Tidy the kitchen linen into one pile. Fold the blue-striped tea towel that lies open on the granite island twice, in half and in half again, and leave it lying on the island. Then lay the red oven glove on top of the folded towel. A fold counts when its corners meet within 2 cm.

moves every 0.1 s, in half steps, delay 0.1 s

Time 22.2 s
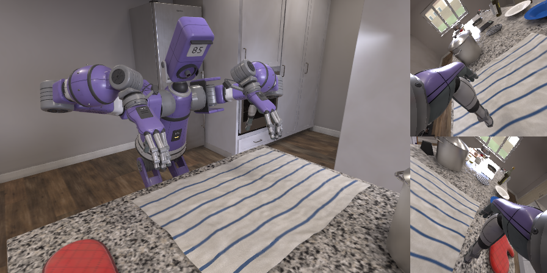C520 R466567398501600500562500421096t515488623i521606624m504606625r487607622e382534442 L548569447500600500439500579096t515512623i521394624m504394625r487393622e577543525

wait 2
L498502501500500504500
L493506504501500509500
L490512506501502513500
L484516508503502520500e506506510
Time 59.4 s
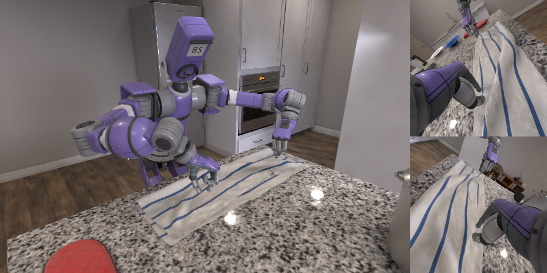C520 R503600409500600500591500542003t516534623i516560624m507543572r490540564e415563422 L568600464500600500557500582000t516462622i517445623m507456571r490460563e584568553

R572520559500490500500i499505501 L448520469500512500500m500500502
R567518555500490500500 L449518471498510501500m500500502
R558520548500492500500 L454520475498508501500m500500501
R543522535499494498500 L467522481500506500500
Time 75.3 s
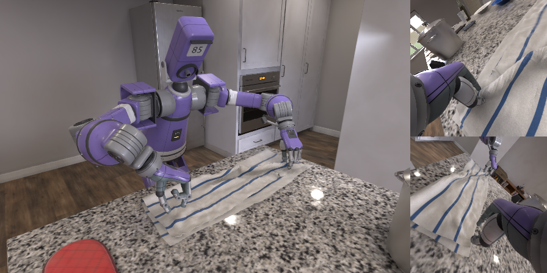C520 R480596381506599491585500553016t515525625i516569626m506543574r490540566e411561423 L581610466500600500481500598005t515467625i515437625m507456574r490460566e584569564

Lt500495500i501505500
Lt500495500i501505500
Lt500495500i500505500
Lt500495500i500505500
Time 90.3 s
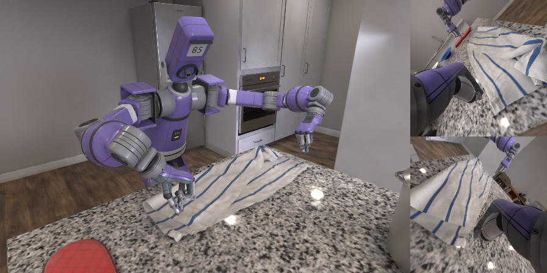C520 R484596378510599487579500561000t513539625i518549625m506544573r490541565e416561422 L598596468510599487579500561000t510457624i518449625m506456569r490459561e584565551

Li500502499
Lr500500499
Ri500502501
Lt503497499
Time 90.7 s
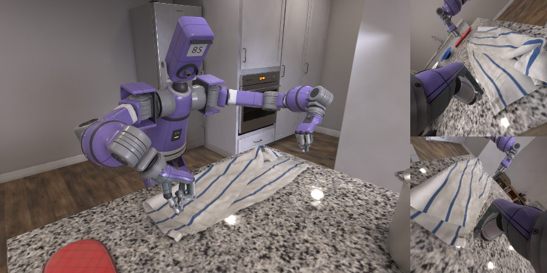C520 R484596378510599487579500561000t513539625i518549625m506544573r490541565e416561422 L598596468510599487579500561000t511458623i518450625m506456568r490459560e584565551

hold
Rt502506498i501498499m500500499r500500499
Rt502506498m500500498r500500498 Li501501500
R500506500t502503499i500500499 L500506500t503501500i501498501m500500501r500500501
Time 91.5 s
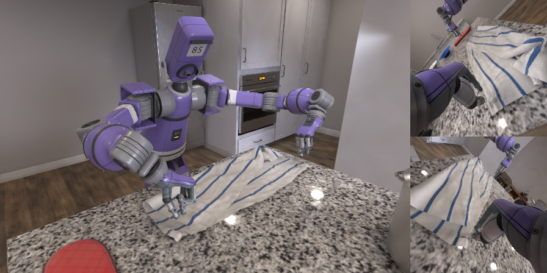C520 R484600378508599490579500561012t514527624i517565628m506544573r490541565e418562421 L598601468508599490579500562018t513476624i518430627m506456573r490460565e584566549

R502530499506500506500t500495499 L501526497508500505500t501506500
R502530499507500507500t500499500i499501498 L501528497506500506500t501501500i499499499
R503528498506500506500t501501500 L501530497506500506500
R501526497505500504500e517498497 L501528497506500506500
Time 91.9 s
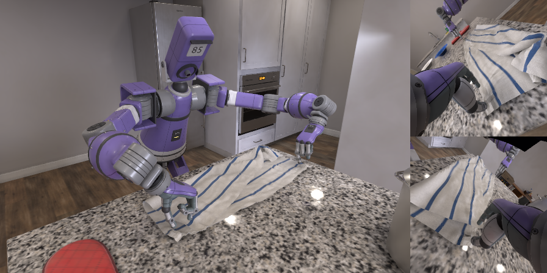C520 R484606378504600495579500561020t514523624i515571626m506544574r490541566e423564421 L598606468504600495579500561026t514482624i516425626m506456574r490460566e583568545

R500526500505500504500e513500499 L501526497505500504500i499501500
R500522500 L502522499t500499500
R500522500 L500520500t501499501
R501518497 L500518500
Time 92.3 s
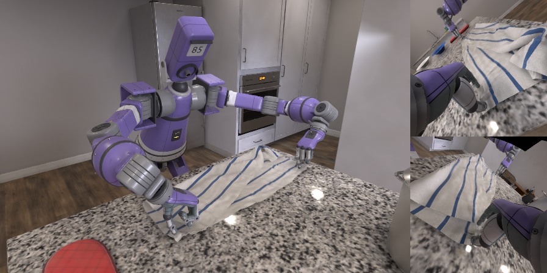C520 R484611378502600497579500561018t515524624i515571626m506544574r490541566e425565421 L598611467502600497579500561025t514481624i515426626m506456574r490460566e583570544

R502518499 L500518500t501499500
R500514500 L500514500
hold
Rt500501500i500499500
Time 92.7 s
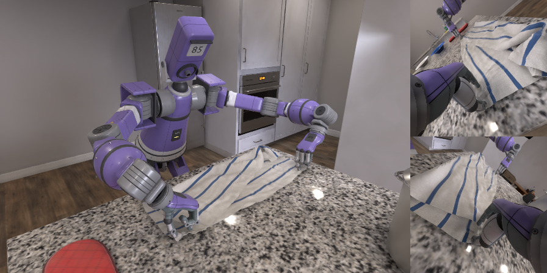C520 R484613378503600497579500561018t515524624i515570626m506544574r490541566e425566421 L598613468502600497579500561024t515480624i515426626m506456574r490460566e583571544

Rt500505499i500494499m500500498r500500499 Li500501500
Rt501510498i501490498m500500497r500500497 Li500502500
R500504500t501515497i502484496m500500497 Lt500495500i500506500
Rt501515496i502484495m500500497r500500497 L499504498
R503502501t501512497i502487496m500500497r500500497 L498504497i500507500
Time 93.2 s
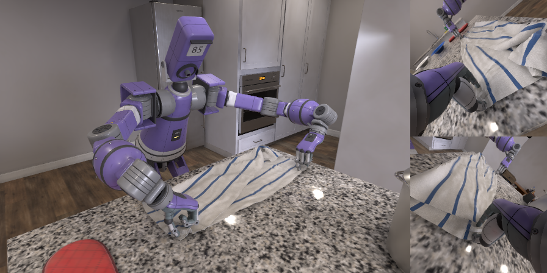C520 R484614378502600497579500561001t516535622i516559623m506544571r490541563e425566421 L598613467502600496579501561022t515478624i515427626m506456574r490460566e583571544

R504500502t501508498i501492498m500500497 Lt500496500i500507499
R504500502m500500497r500500497 L497504499t500496500i500507499
Rt501508498i501492498m500500497 L497504499t500496500i501507499
R503500501t501509497i502491497m500500497r500501497 L496504498t500496500
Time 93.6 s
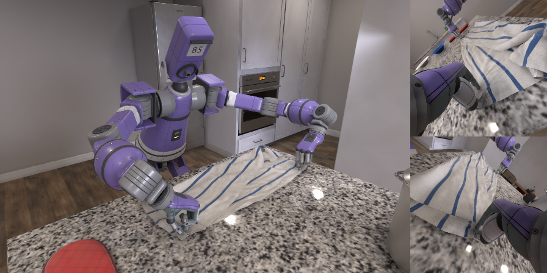C520 R485614378502600497579500561000t516540622i517554622m507544567r490541560e425566421 L597613467502600497579500561014t515474624i515434625m506456574r490460566e583571544

Rt501510497i502490497m500500497r500501497 Lt500496500i500505500
R504502502t501511496i502489496m500500497 L498504497t500496500i500504500
Rm500501498r500501498 Lt500495500i500504500
R501502502t500512496i501489496 L498504497i501505500
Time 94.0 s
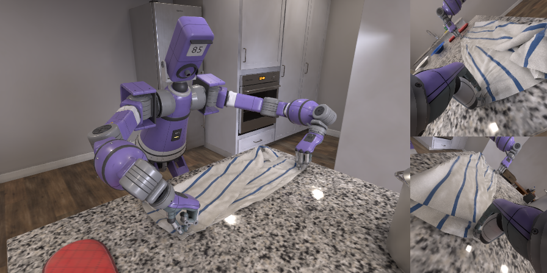C520 R485614379502600497579500561000t516539622i518553623m507544564r490542557e425566421 L597613466502600497579500561008t515470624i515439625m506456574r490460566e582571543

R503502501m500501499r499501499 Lt501495500i501505500
R503502501 L497504499t501495500i501506500
R503502501t501514495i502488495 Lt500495500i500506500
Lt500495500i501506500
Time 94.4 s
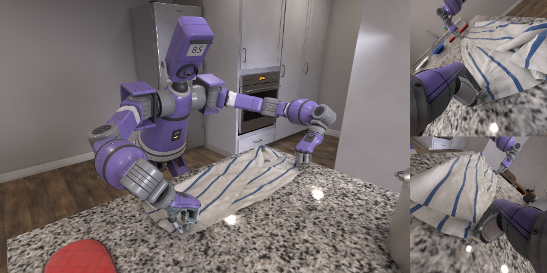C520 R485614379502600497579500561000t516539623i517552624m507545563r489543556e425566421 L596613466502600496579501561000t515464624i516443626m506456574r490460566e582571543

Lt500495500i501507499
Ri502487495 Lt500495500i501508498
Lt500494500
Lt500495498i501507498
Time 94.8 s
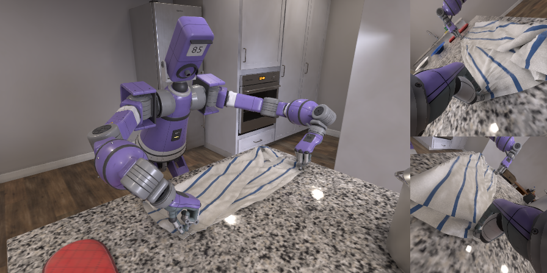C520 R486614379502600497579500561000t516540623i517552624m507545563r489543556e425566421 L596613466502600496579501561000t515461625i516446626m506456574r490460566e582571543

Rt501514495i502487494 Lt501487495i503515495m500500498r500500498
Lt502481492i504522491m500500497r500500497
R500496500t501515495 L500500500t502478491i504523490m500500497
R500488500 L500490500m500500497r500500497
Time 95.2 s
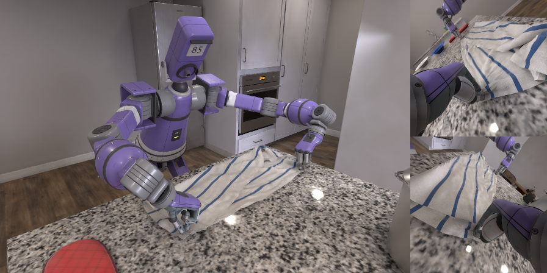C520 R486614379502600497579500561000t515540623i517552624m507545563r489543556e425566421 L596613466502600496579500561000t515461625i517447626m506456572r490460564e582571543

R501478502 L500480500m500500497r500500497
R501472502499500498500 L498470501m500500497r500500497
R498466504496500498500i502488495 L497464502496500498500m500500497r500500497e506478513
R496458505495500496500t501499501i499504502m500499512r501497511 L495458503494500494500m500500497r500500497e507478519
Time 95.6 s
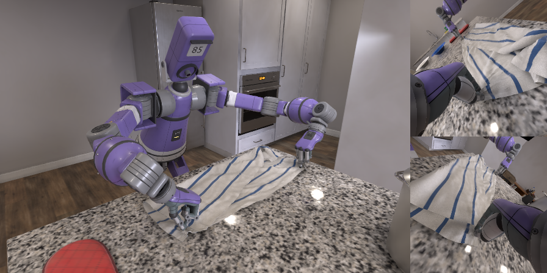C520 R486609379503600496579500561000t514541623i517551623m507545563r489543556e423564421 L596609466502600497579500561000t515461625i516447626m506456568r490460560e583569544

R497456507494500494500t501501501i500502502 L496456505494500494500m500500497
R499460506494500494500t501501501i500500501 L496460505495500496500m500500497r500499498
R498476504t500503500i500497500 L498474504496500498500
R498490501t501506498i501493498m500500499r500501499 L498490501m500499498
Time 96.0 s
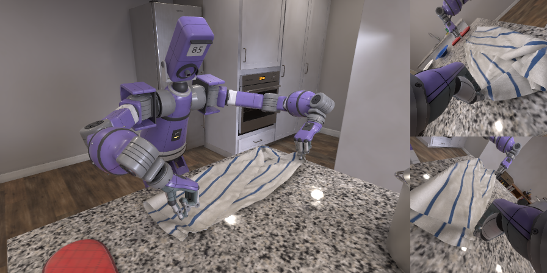C520 R485601380506599492579500561000t514541624i517553625m507544574r490540566e419562421 L595600467506600492579500562000t515461625i516447626m506456564r490459557e584566547

Rt502514495i502486495m500500497r500500497 Lr499499499
Rt501505499i501495499
Rt501504499i500497499m500500497r500500497 Lr500499499
Ri501496499m500500497r500500497 Lr500499499
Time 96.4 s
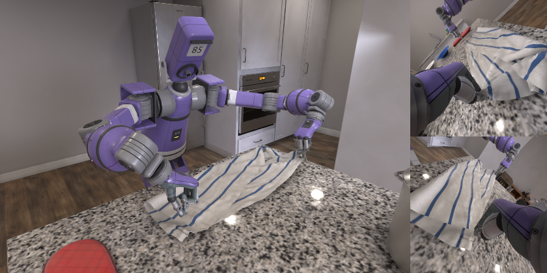C520 R485600380506600492579500561000t514541624i516552626m507544572r490540564e419562421 L595600467506599492579500561000t515461625i516447626m506455563r490458556e584566547

R500502500 L500500500
R502508496501502502500t501500499i500502500m500499500r499500500 Lr500499500
R504516495504504502500t501492500i499511501m500500503r500500503
R505522492504504502500t501487500i498518501m500500505r500500505
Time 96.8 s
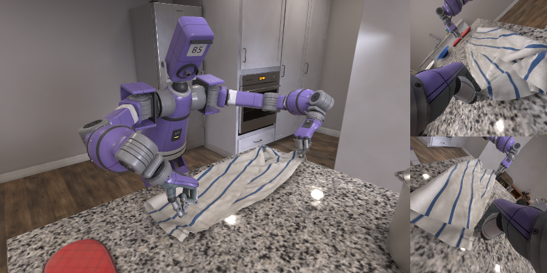C520 R485601380506600493579500561000t514539624i517551626m507543570r490540562e420562421 L595600467506600492579500561000t515461625i516447626m506455563r490457556e584566547

R505524492504504502500
R506524491504504502500
R506524491504504502500i500502499
R506524494502502503500i500499499
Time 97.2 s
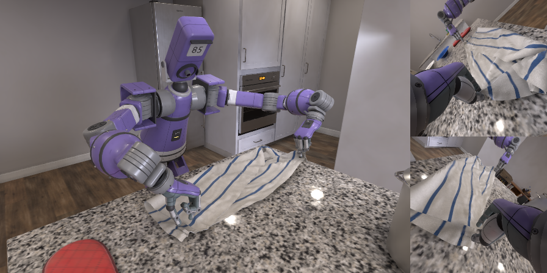C520 R486606379504600496581499558014t515527625i515568627m507544574r490540566e424564421 L595600467506600492579500561000t515461625i516447626m506455563r490457556e584566547

R504522495502502503500
R502518496
R501518497
R499518498t500501500
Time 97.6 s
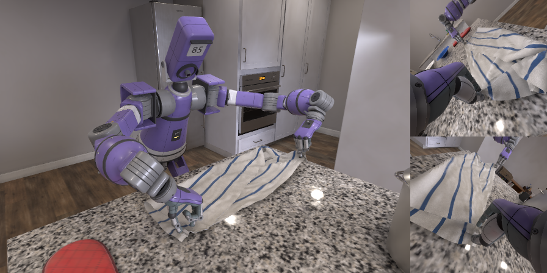C520 R487610378502600497582500557013t515527625i515566626m507544574r490540566e426565421 L595600467506600492579500561000t515461625i516447626m506455563r490457556e584566547

R500516500
R500516500
R500514500
Ri500499500
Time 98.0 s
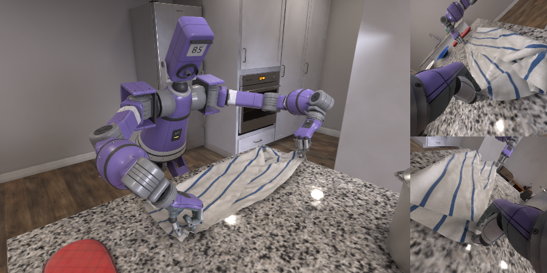C520 R487613378502600497582500557012t515528625i515566626m507544574r490540566e426567421 L595600467506600492579500561000t515461625i516447626m506455563r490457556e584566547

hold
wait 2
Rt500505500i500495500
hold
R498508497t500505500i500494500
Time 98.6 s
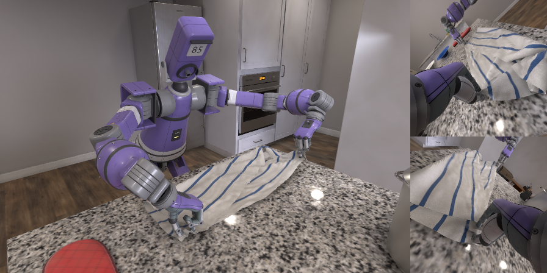C520 R487613378503600497582500557010t515530625i515565626m507544574r490540566e426567421 L595600467506600492579500561000t515461625i516447626m506455563r490457556e584566547

R496508498t500505500i501493500
Rt500505500i501492500
Rt500505500i501491499
Rt500505500i502489499
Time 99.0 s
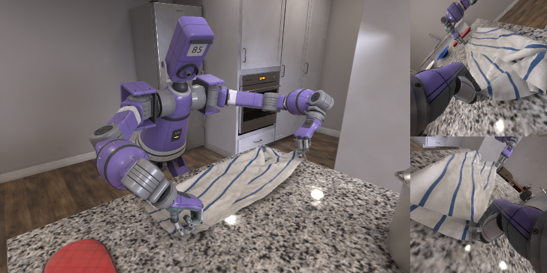C520 R487613378503600497582499558002t515536625i515561627m507544574r490540566e426567421 L595600467506599492579500561000t515461625i516447626m506455563r490457556e584566547

Rt500505500i502489498
Rt500506500
Rt500508499i501494498
Rt500506498i501492498
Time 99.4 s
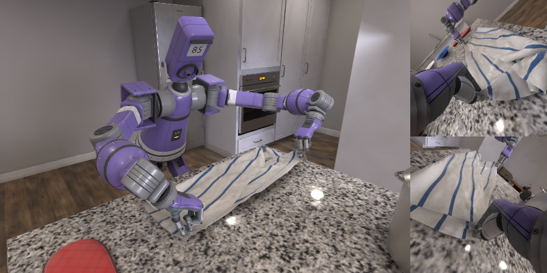C520 R487613378503600497582500557000t515539625i517554626m507544574r490540566e426567421 L595600467506599492579500561000t515461625i516447626m506455563r490457556e584566547

Rt501512495i502486495m500500498r500500498
Rt502518493i503481493m500500497r500500497
Rt502519493i504480492m500500497
Ri504480492m500500497r500500497
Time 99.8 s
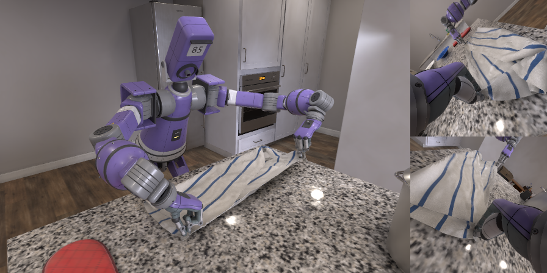C520 R487613378502600497582500557000t515540625i516553626m507544572r490540564e426567421 L595600467506599492579500561000t515461625i516447626m506455563r490457556e584566547

Rm500500497r500500497
Rm500500497
Rm500500497r500500497
R499500498m500500497
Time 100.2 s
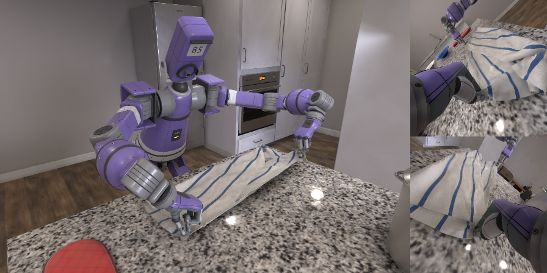C520 R487613378502600497582500557000t515540625i516553626m507544568r490540561e426567421 L595600467506599492579500561000t515461625i516447626m506455563r490457556e584566547

R500492500m500500497r500501497
R500480500m500500497
R499470503499500498500m500500497r500501498
R497462507496496498500m500501498r500501499
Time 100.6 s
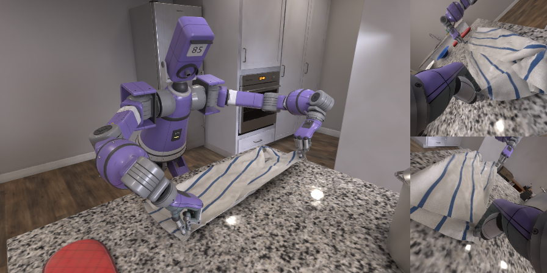C520 R487611378502600497582500557000t515540625i516553626m507544564r490541558e426565421 L595600467506600492579500561000t515461625i516447626m506455563r490457556e584566547

R495456510492494495500r500501499
R493458511492494495500r500501499
R494462509495494496500r500501499e478480502
R497476507498496497500
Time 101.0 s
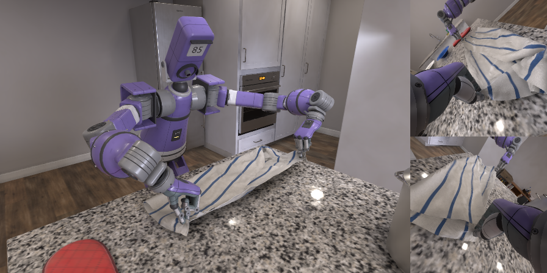C520 R486602379505600492580501560000t515540625i516553626m507545563r490542556e421562421 L595600467506600492579500561000t515461625i516447626m506455563r490457556e584566547

R499488503
hold
hold
hold
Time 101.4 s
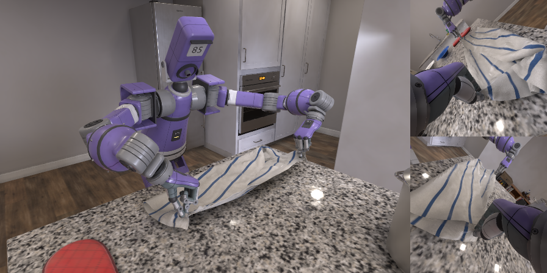C520 R486600380507599492579500561000t515540625i516553626m507545563r490543556e420561421 L595600467506600492579500561000t515461625i516447626m506455563r490457556e584566547

hold
hold
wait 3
R498486501497500499500 L498486501498500497500
R497470502493500497500 L497470502495498496500
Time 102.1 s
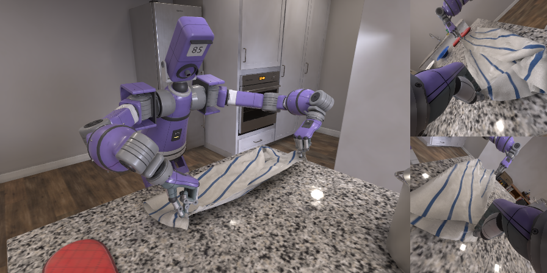C520 R486600380506599492579500561000t515540625i516553626m507545563r490543556e419561421 L595600467506599492579500561000t515461625i516447626m506455563r490457556e584565548

R493450504490502492500 L495450503491498494500
R492440505489504490500 L493438504488496491500
R490430504486504490500 L492430503486496490500
R492426505486502490500 L490428504486496490500
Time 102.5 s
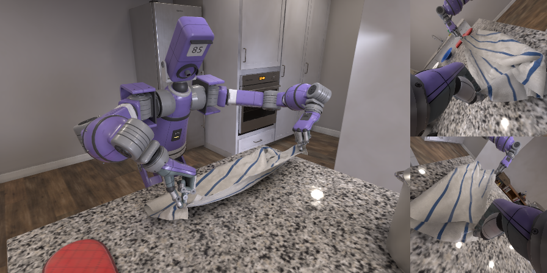C520 R485589380511598485580500560000t515540625i516553626m507545563r490543556e413558422 L594589467512598485578500563000t515461625i516447626m506455563r490457556e585562552

R490430506486502490500 L490430504488498489500
R490428506486504490500 L492428503487498487500e502472518
R490430504488504491500 L492430503486496490500e502470518
R492430503488504491500e481472507 L493428504488496491500
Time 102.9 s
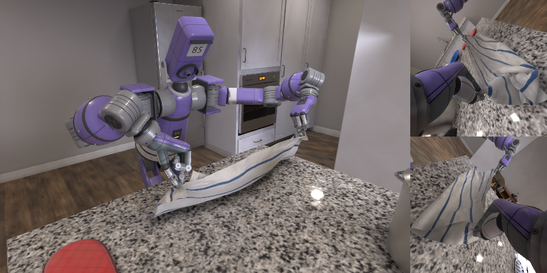C520 R483574381518595474581500558000t515540625i516553626m507545563r490543556e408554424 L593574467521595477576499565000t515461625i516447626m506455563r490457556e585557555

R495430503488502491500e487474506 L496428500488496491500
R494428501488502491500 L496430500488498489500
R496428500488502491500 L494430499488498489500
R496428500488502491500 L494428499489498490500
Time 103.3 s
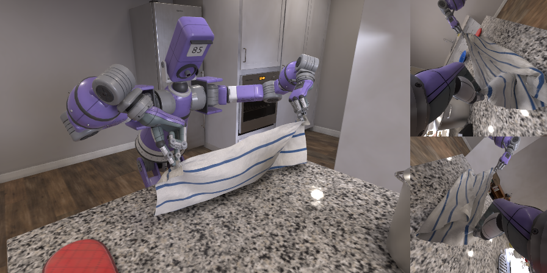C520 R482559381523591466583500556000t515540625i516553626m507545563r490543556e407549425 L592559467528591469575500566000t515461625i516447626m506455563r490457556e585552556

R497430499488504491500 L496430498489496490500
R498430497488504491500 L498430497489496490500
R500430496489502493500 L499428494489498490500
R499430494489502493500 L500428493489498490500
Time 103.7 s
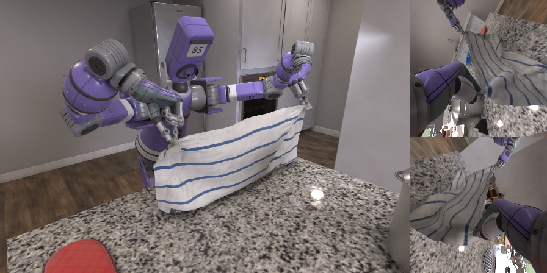C520 R481544381528586457584500555000t515540625i516553626m507545563r490543556e408545425 L591544466535586463573500568000t515461625i516447626m506455563r490457556e584546553

R500430493489502493500e514468503 L500430493492498491500
R500428493489504493500e514460503 L501430494492498491500
R501428494489504493500 L500430493489498490500
R501430494489502493500 L500430493489496490500
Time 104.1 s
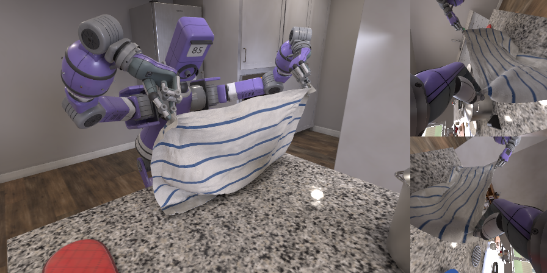C520 R482529379531581450585500553000t515540625i516553626m507545563r490543556e411537425 L592529465541581458572500569000t515461625i516447626m506455563r490457556e583539550

R501430494489502493500 L500430493491496489500
R500430493489502493500 L499428494491498489500
R500428493489504493500 L500428493489498490500
R500428493487504494500 L501430494490498492500
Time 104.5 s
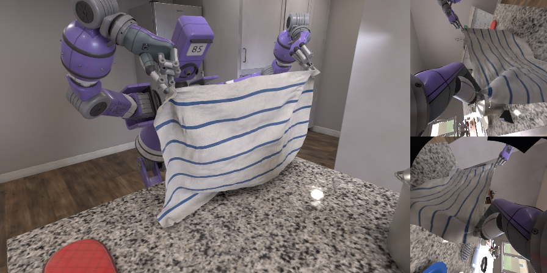C520 R482515377534575444585500552000t515540625i516553626m507545563r490543556e417530426 L592515463547575453571499570000t515461625i516447626m506455563r490457556e580532545

R501430494489502493500 L501432494490496492500e481456484
R501434494489502493500 L500434493492498491500e477456486
R501444494490502495500 L499444494492498491500
R500458496492502495500 L500458496494498494500
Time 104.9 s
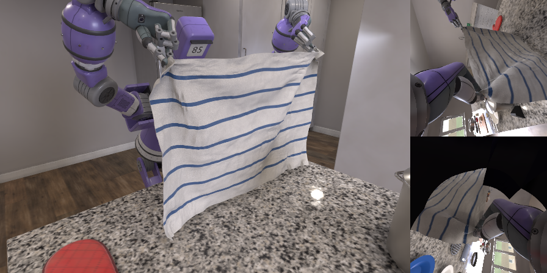C520 R482500376537569437586500550000t515540625i516553626m507545563r490543556e422521429 L592500461552569449570500571000t515461625i516447626m506455563r490457556e576523542

R501480497496502498500 L502480499
L502492499499500498500
hold
hold
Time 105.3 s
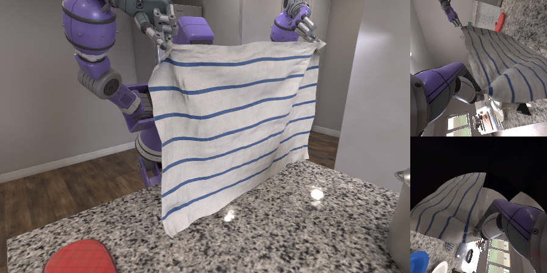C520 R483497375537567435587500550000t515540625i516553626m507545563r490543556e423519430 L592496461553567448570500572000t515461625i516447626m506455563r490457556e575522541

hold
hold
hold
hold
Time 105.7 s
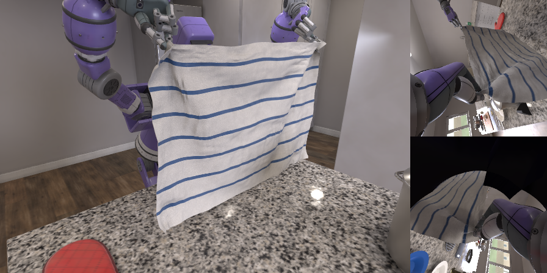C520 R482497375537567435587500550000t515540625i516553626m507545563r490543556e423519430 L592496461554567448570500572000t515461625i516447626m506455563r490457556e575522541

hold
hold
hold
hold
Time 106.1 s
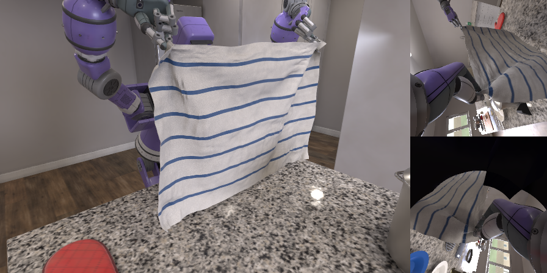C520 R482497375537567435587500550000t515540625i516553626m507545563r490543556e423519430 L592497461554567448570500572000t515461625i516447626m506455563r490457556e575522541

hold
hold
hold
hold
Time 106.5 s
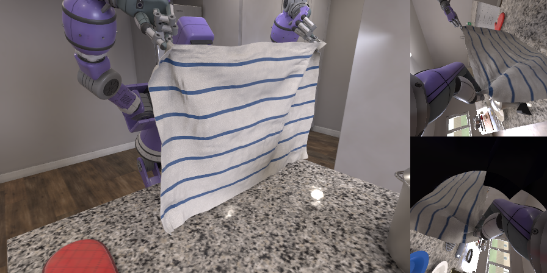C520 R482497375537567435587500550000t515540625i516553626m507545563r490543556e423519430 L592497461554567448570500572000t515461625i516447626m506455563r490457556e575522541

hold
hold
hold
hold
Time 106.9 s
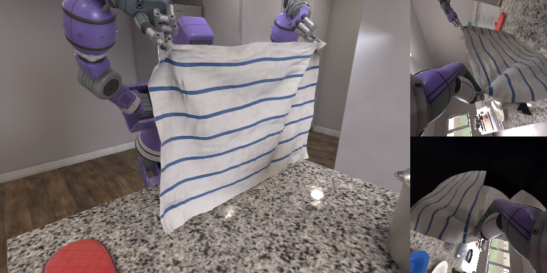C520 R482497375537567435587500550000t515540625i516553626m507545563r490543556e423519430 L592497461554567448570500572000t515461625i516447626m506455563r490457556e575522541

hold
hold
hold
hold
